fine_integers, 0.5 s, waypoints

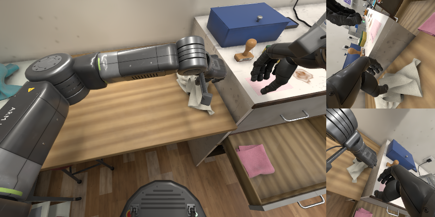R 399 -254 992, 0 0 -100, 100 9 0, 28, tips 14 26 125, 21 68 125, 4 68 125, -12 69 122, -28 71 109. L 516 -161 878, 43 4 -90, -24 97 -7, 44, tips 15 -17 124, 21 -76 125, 5 -76 125, -13 -77 121, -28 -79 109. Base. Head 0 48. Camera 145 -2 1260, 55 0 -84, 0 -100 0
39859,-25416,99162,21191,23188,23,2782,1450,2554,12484,2095,6848,12532,395,6823,12535,-1226,6879,12185,-2802,7060,10925,51636,-16125,87776,-3489,26770,-180,4441,1520,-1697,12411,2123,-7641,12511,450,-7635,12492,-1259,-7682,12148,-2785,-7861,10921,0,0,0,-2,8380

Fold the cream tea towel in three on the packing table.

39879,-25387,99203,21186,23185,24,2722,1509,2598,12450,2096,6886,12539,392,6817,12538,-1223,6884,12182,-2794,7066,10922,52636,-16125,85376,-3503,26759,-205,4504,1537,-1705,12413,2118,-7598,12490,360,-7684,12517,-1200,-7654,12173,-2783,-7878,10920,-12,-10,-2,-7,8379
